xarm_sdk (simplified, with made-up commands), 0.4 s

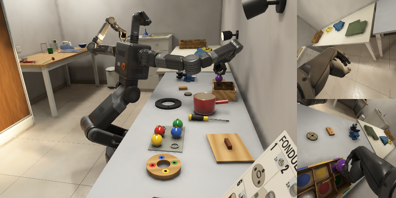R 460 -465 902, 1 -2 -100, -4 100 -2, 0, tips 18 34 107, 19 55 108, 7 44 67, -10 42 60, -22 41 55. L 175 520 1082, 0 0 -100, -100 0 0, 8, tips 15 -35 124, 24 -58 126, 6 -58 125, -10 -40 66, -21 -39 60. Base. Camera -615 -1561 1316, 41 84 -35, 89 -46 -5
right.set_servo_cartesian([460.3, -464.7, 902.4, -178.7, 0.3, -177.9])
right.set_gripper_position(3)
right.move_thumb(17.9, 34.2, 106.8)
right.move_index(18.7, 54.9, 107.8)
right.move_middle(6.8, 44.1, 67.2)
right.move_ring(-10.2, 41.8, 60.2)
right.move_little(-21.7, 40.8, 54.5)
left.set_servo_cartesian([174.7, 519.6, 1081.6, -179.8, 0.0, -90.1])
left.set_gripper_position(70)
left.move_thumb(14.6, -35.1, 124.3)
left.move_index(23.8, -58.2, 125.8)
left.move_middle(6.3, -57.8, 125.4)
left.move_ring(-9.8, -40.4, 65.8)
left.move_little(-21.0, -39.1, 59.8)
base.move(0.0, 0.0, 0.0)

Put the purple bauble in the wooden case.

right.set_servo_cartesian([459.5, -464.8, 858.7, -177.9, 0.2, -177.9])
right.set_gripper_position(0)
right.move_thumb(18.5, 37.0, 105.3)
right.move_index(18.9, 52.4, 107.1)
right.move_middle(6.8, 44.2, 66.8)
right.move_ring(-10.3, 41.5, 59.8)
right.move_little(-21.3, 40.8, 54.0)
left.set_servo_cartesian([174.5, 519.6, 1081.6, -179.7, 0.0, -90.1])
left.set_gripper_position(68)
left.move_thumb(14.8, -34.9, 124.3)
left.move_index(23.8, -58.3, 125.8)
left.move_ring(-9.9, -40.4, 65.8)
left.move_little(-20.7, -39.2, 60.0)
